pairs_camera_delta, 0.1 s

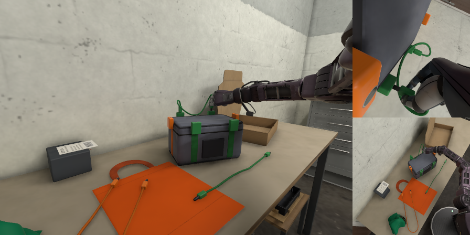R 161 -58 795, -35 13 93, -93 4 -36, 3, tips 12 28 104, 13 49 105, 6 37 53, -9 36 47, -18 35 43. Base. Camera 314, 1 -97 -22

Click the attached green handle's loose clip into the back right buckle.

position x=+1 y=+9 z=+2 rotation rx=+0.0 ry=+0.0 rz=-0.1 grip=-3 thumb thumb_x=+2 thumb_y=+16 thumb_z=-5 index index_x=+3 index_y=-15 index_z=-6 middle middle_x=+0 middle_y=+0 middle_z=+0 ring ring_x=+0 ring_y=+0 ring_z=+0 little little_x=+0 little_y=+0 little_z=+0 | base forward=+0 left=+0 turn_left=+0.0
